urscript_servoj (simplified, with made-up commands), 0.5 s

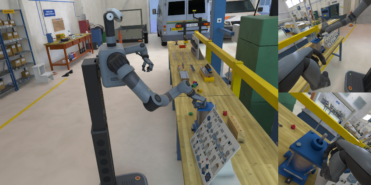R joints 31 26 -51 84 1 -71 75, 636 -110 220, 7 -2 -100, 96 -29 7, 1, tips 17 32 107, 25 57 109, 6 44 74, -13 40 65. L joints -33 68 33 119 118 -84 -33, 331 381 393, -33 -28 -90, -64 77 0, 10, tips 18 -28 108, 26 -65 109, 6 -44 74, -13 -40 67. Torso joints 914. Base. Camera 46 -1383 933, 11 92 -38, 99 -14 -7
right: servoj([0.5445, 0.4454, -0.8893, 1.4734, 0.0110, -1.2387, 1.3076])
right: rq_move(251)
right: set_thumb([0.017, 0.032, 0.107])
right: set_index([0.025, 0.057, 0.109])
right: set_middle([0.006, 0.044, 0.074])
right: set_ring([-0.013, 0.040, 0.065])
left: servoj([-0.5724, 1.1916, 0.5778, 2.0778, 2.0583, -1.4643, -0.5798])
left: rq_move(228)
left: set_thumb([0.018, -0.028, 0.108])
left: set_index([0.026, -0.065, 0.109])
left: set_middle([0.006, -0.044, 0.074])
left: set_ring([-0.013, -0.040, 0.067])
set_torso([0.914])
set_base([0.000, 0.000, 0.0000])

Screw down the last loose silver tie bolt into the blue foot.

right: servoj([0.7022, 0.0949, -0.7767, 1.0371, -0.1083, -1.7100, 1.9012])
right: rq_move(255)
right: set_thumb([0.018, 0.042, 0.103])
right: set_index([0.024, 0.049, 0.104])
right: set_middle([0.006, 0.044, 0.070])
right: set_ring([-0.013, 0.040, 0.061])
left: servoj([-0.5724, 1.1927, 0.5775, 2.0805, 2.0578, -1.4627, -0.5770])
left: set_ring([-0.013, -0.040, 0.066])
